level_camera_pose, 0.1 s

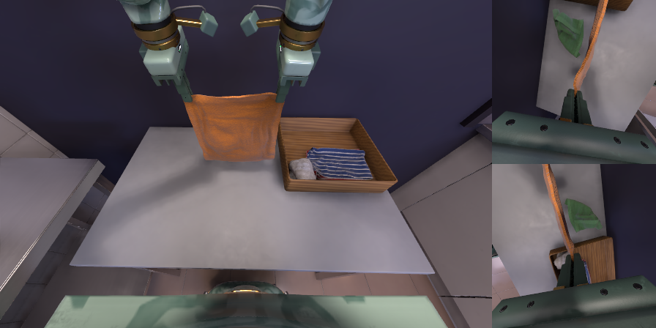R 83 210 372, -4 97 23, 0 -23 97, 3. L -142 210 375, 3 97 23, 1 23 -97, 3. Base. Head 0 52. Camera 1338, 0 79 62, 100 0 0
R521552343496597523500477597003 L465552344503597523501523403003 B500500500 E500500

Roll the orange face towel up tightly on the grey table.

R521552343496597524500476597001 L465552344503597524500524403001 E501500
